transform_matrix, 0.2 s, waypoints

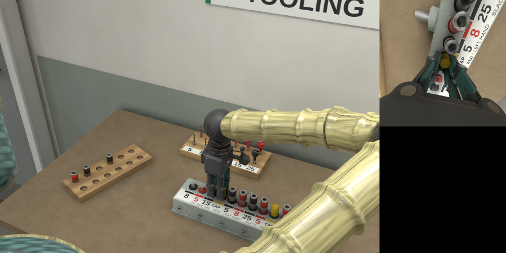R 656 -360 83, 0 0 -100, -86 52 0, 19. Base. Camera -269 -241 942, 83 -4 -56, -6 -100 -2
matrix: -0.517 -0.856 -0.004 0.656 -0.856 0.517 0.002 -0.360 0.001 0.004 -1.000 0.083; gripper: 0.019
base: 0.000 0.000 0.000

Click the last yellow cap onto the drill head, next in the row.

matrix: -0.521 -0.854 -0.005 0.657 -0.854 0.521 -0.002 -0.361 0.005 0.003 -1.000 0.086; gripper: 0.000
